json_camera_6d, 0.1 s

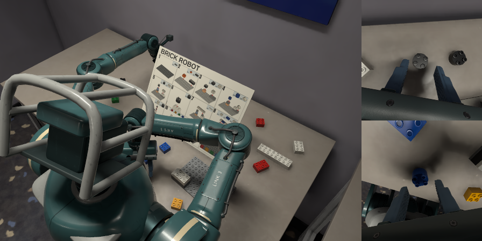R -130 179 922, 3 86 51, 100 -3 0, 46. L -39 -248 1299, 45 39 81, 52 62 -59, 45. Base. Camera 856, -2 -67 -74
{"right": {"position": [-0.130, 0.179, 0.922], "rotation": [-0.016, -0.514, 0.857, 1.000, -0.030, 0.000], "gripper": 0.046}, "left": {"position": [-0.039, -0.248, 1.299], "rotation": [0.730, -0.679, -0.078, 0.517, 0.624, -0.586], "gripper": 0.045}, "base": [0.000, 0.000, 0.000]}

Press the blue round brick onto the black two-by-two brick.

{"right": {"position": [-0.130, 0.179, 0.922], "rotation": [-0.016, -0.514, 0.858, 1.000, -0.029, 0.001], "gripper": 0.046}, "left": {"position": [-0.023, -0.252, 1.311], "rotation": [0.711, -0.699, -0.078, 0.544, 0.616, -0.570], "gripper": 0.045}, "base": [0.000, 0.000, 0.000]}
